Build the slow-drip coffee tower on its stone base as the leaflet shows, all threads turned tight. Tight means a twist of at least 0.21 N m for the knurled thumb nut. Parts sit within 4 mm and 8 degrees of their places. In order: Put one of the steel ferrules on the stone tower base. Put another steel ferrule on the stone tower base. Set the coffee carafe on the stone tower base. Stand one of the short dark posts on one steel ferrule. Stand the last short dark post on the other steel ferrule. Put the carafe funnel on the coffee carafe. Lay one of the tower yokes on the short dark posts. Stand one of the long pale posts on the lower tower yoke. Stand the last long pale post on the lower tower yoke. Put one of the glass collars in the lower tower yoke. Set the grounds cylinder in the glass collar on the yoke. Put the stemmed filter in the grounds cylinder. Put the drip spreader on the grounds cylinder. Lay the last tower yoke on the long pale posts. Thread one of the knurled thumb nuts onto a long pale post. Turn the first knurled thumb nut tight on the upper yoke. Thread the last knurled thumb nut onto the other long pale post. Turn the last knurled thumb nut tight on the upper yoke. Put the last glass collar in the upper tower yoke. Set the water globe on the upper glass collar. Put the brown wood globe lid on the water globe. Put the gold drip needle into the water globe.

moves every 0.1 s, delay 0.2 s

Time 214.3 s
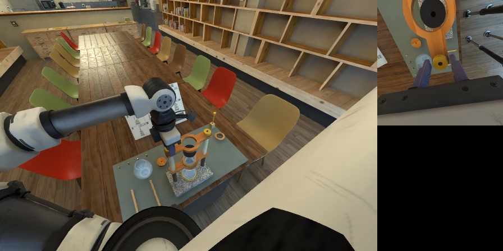C546 R485603316500600500560500420039e410548264 E468546

R500500500500445500500e500499499
R500500500500446500500e500502501
R500500500500445501500e500500501
R500500500500445500500e501500501
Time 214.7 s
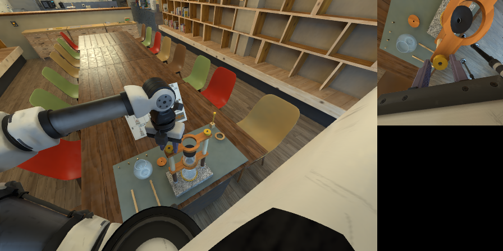C546 R485603316500600500599500486039e410547263 E468546

R500500500500445500500e500501501
R500500500500445500500e500499499
R500500500500445500500e500501501
R500500500500445500500e500501500
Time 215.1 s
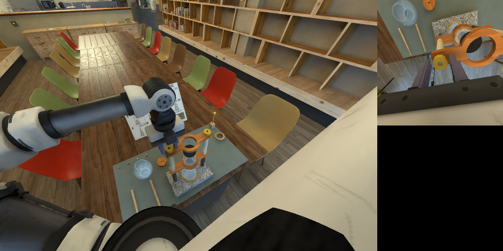C546 R485603316500600500581500559039e410547264 E468546

R500500500500451500500e500503502
R500500500500460500500
R500500500500474500500
R500500500500487500500
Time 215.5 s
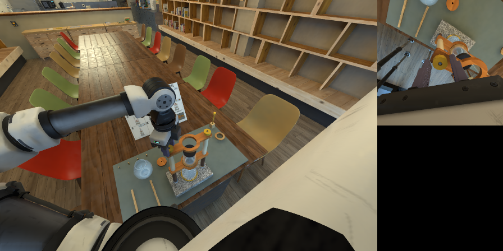C546 R485603316500600500522500598039e410548264 E468546

hold
hold
R500500500500501500480
hold
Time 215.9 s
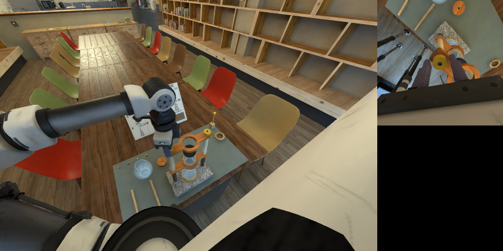C546 R485603316500600500504500600039e411545262 E468546

hold
hold
hold
hold
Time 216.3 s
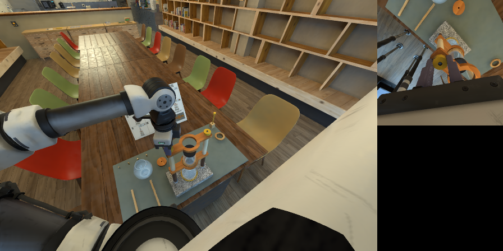C546 R485603316500600500505500600027e411545262 E468546

R500500500500507500500e498507503
R500500500500520500500
R500500500500535500500
R500500500500547500500
R500500501500554500500e495530515
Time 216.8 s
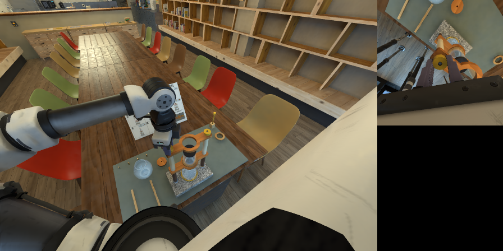C546 R485603316500600500517500599027e410547263 E468546

R501500501500556500500
R500500500500556500500e498517508
R500500500500556500500e499507503
R500500500500557500500e500498499
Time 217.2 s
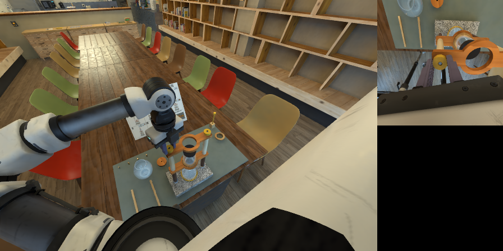C546 R485603316500600500577500564027e408558269 E468546

R500500500500557500500e500503502
R500500500500557500500e500500500
R500500500500556500500e500500500
R500500500500556500500e500498499
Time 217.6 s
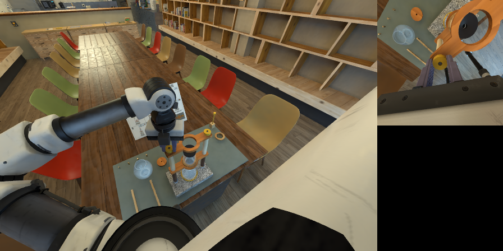C546 R484603316500600500599500489027e408560270 E468546

R500500500500557500500e500502501
R500500500500557500500e500502501
R500500500500557500500e500498499
R500500501500556500500e500501501
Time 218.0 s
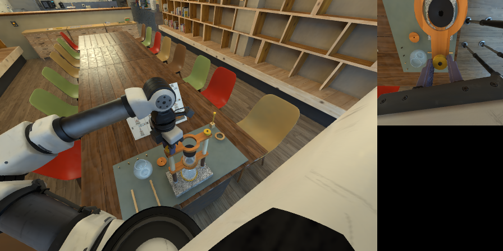C546 R484603316500600500562500421027e408560270 E468546

R500500501500556500500e500500500
R500500501500557500500e500502501
R500500501500557500500e500497499
R500500501500556500500e500497499
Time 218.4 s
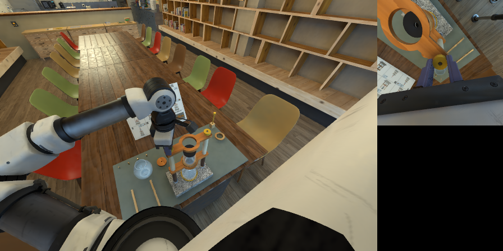C546 R485603316500600500487500401027e408560270 E468546

R500500501500556500500e500498499
R500500501500557500500e500502501
R500500501500557500500e500502501
R500500501500556500500e500497499
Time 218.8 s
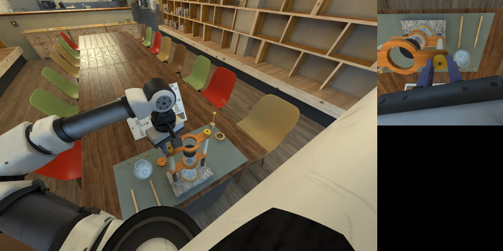C546 R485603316500600500420500440027e408560270 E468546

R500500501500556500500e500501501
R500500501500557500500
R501500501500557500500
R501500501500551500500
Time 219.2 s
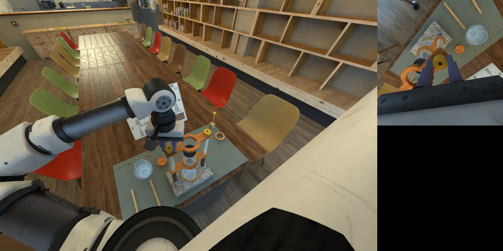C546 R484603316500600500401500515027e408560270 E468546

R501500501500541500500
R501500501500527500500
hold
R501500501500503500500
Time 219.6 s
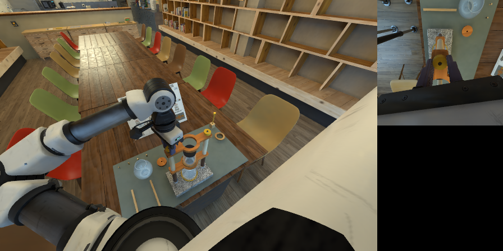C546 R484603316500600500435500576027e408570274 E468546

hold
hold
R501500501500499500512
hold
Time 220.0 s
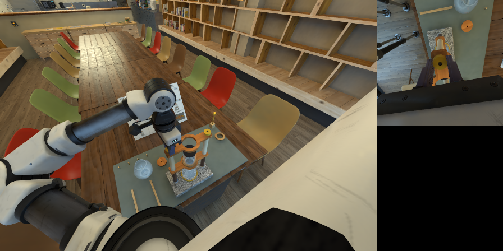C546 R484603316500600500444500583027e408571275 E468546

hold
hold
R500500500500493500500
R500500500500480500500e499488494
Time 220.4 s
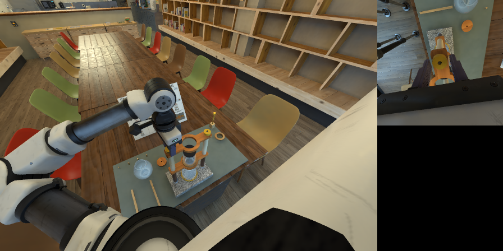C546 R485603316500600500444500583039e408571275 E468546

R500500500500465500500
R499500499500454500500
R499500499500448500500
R500500500500445500500
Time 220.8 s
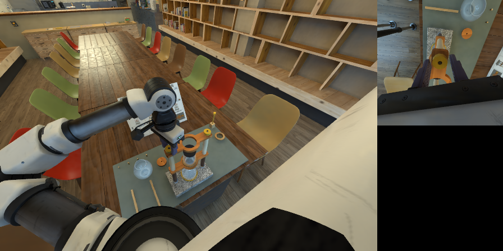C546 R485603316500600500419500559039e408567273 E468546

R500500500501445500500e502471485
R500500500501445500500
R499500500500445500500
R500500500500445499500e505479490
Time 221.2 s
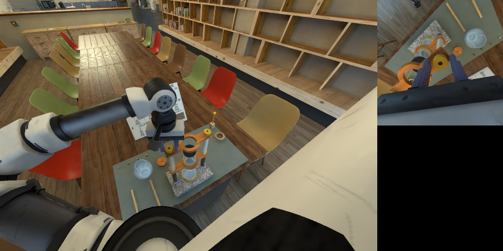C546 R485603316500600501401500486039e408556268 E468546

R500500500500445499500e502489493
R500499500500445500500e499500499
R500499500500445500500e500500500
R500500500500445500500e499502501
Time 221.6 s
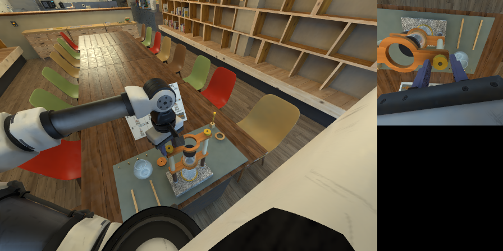C546 R485603316500600500439500421039e410548264 E468546

R500500500500445500500e501495497
R500500500500445500500e500499499
R500500500500445500500e500499499
R500500500500446500500e499500499
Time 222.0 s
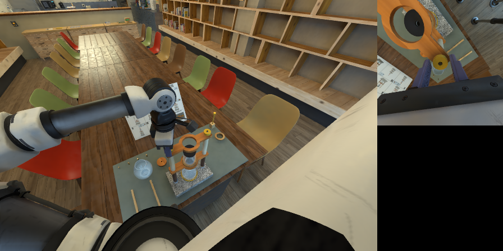C546 R485603316500600500512500401039e410547264 E468546

R500500500500446500500e499502500
R500500500500445500500e500499499
R500500500500445500500e500501501
R500500500500445500500e500501500
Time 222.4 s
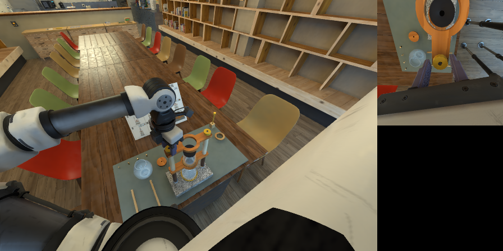C546 R485603316500600500578500437039e410547264 E468546

R500500500500445500500e500501500
R500500500500445500500e500502501
R500500500500445500500e501498500
R500500500500445501500e500500501
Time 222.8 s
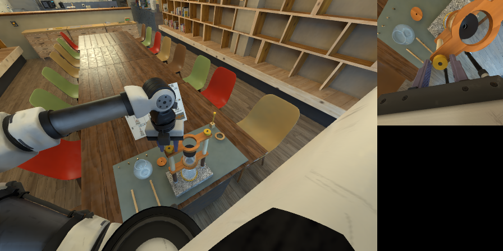C546 R484603316500600500600500510039e410547264 E468546

R500500500500445501500e500500501
R500500500500445500500e500501500
R500500500500450500500e499500499
R500500500500460500500e499504502
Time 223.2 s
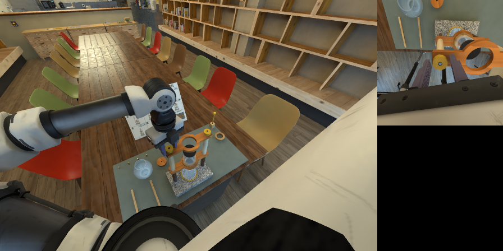C546 R485603316500600500564500577039e410548264 E468546

R500500500500474500500
R500500500500488500500
R500500500
hold
